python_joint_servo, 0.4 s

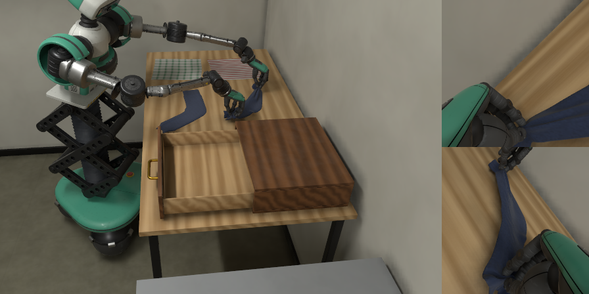R joints 83 5 -68 48 69 -56 -10, 680 53 32, 1 -1 -100, 68 73 0, 0, tips 15 35 124, 25 47 124, 3 48 125, -13 47 122, -28 49 109. L joints 86 33 -70 47 56 -56 29, 749 331 39, -1 1 -100, -98 -21 0, 0, tips 16 -39 125, 22 -53 126, 4 -50 125, -12 -47 122, -27 -49 110. Torso joints 192. Base. Camera 993 -1452 967, -19 78 -59, 97 25 2
right.servo_j([1.454, 0.088, -1.194, 0.842, 1.203, -0.973, -0.167])
right.gripper.move(0.000)
right.move_thumb(0.015, 0.035, 0.124)
right.move_index(0.025, 0.047, 0.124)
right.move_middle(0.003, 0.048, 0.125)
right.move_ring(-0.013, 0.047, 0.122)
right.move_little(-0.028, 0.049, 0.109)
left.servo_j([1.497, 0.582, -1.227, 0.816, 0.977, -0.983, 0.504])
left.gripper.move(0.000)
left.move_thumb(0.016, -0.039, 0.125)
left.move_index(0.022, -0.053, 0.126)
left.move_middle(0.004, -0.050, 0.125)
left.move_ring(-0.012, -0.047, 0.122)
left.move_little(-0.027, -0.049, 0.110)
torso.move(0.192)
base.move(0.000, 0.000, 0.000)

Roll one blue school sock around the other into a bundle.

right.servo_j([1.459, 0.096, -1.187, 0.857, 1.203, -0.978, -0.162])
right.move_thumb(0.017, 0.058, 0.115)
right.move_index(0.019, 0.036, 0.119)
right.move_middle(0.005, 0.041, 0.121)
right.move_little(-0.027, 0.049, 0.109)
left.servo_j([1.496, 0.583, -1.227, 0.817, 0.976, -0.982, 0.504])
left.move_thumb(0.018, -0.063, 0.114)
left.move_index(0.020, -0.040, 0.120)
left.move_middle(0.005, -0.044, 0.122)
left.move_ring(-0.012, -0.048, 0.122)
